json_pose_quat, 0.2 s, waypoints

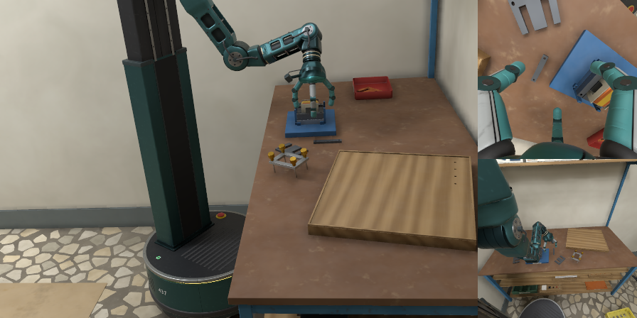R 481 160 121, 0 0 -100, -55 83 0, 117, tips 0 -66 153, 58 34 152, -58 34 152. Base. Camera 1497 -1322 774, -62 66 -42, 76 65 -10
{"arm": {"position": [0.481, 0.160, 0.121], "rotation": [0.001, 0.288, -0.958, 0.002], "gripper": 0.117, "thumb": [0.000, -0.066, 0.153], "index": [0.058, 0.034, 0.152], "middle": [-0.058, 0.034, 0.152]}, "base": [0.000, 0.000, 0.000]}

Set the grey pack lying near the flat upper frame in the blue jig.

{"arm": {"position": [0.479, 0.136, 0.111], "rotation": [0.000, 0.313, -0.950, -0.002], "index": [0.058, 0.033, 0.153], "middle": [-0.058, 0.033, 0.153]}}
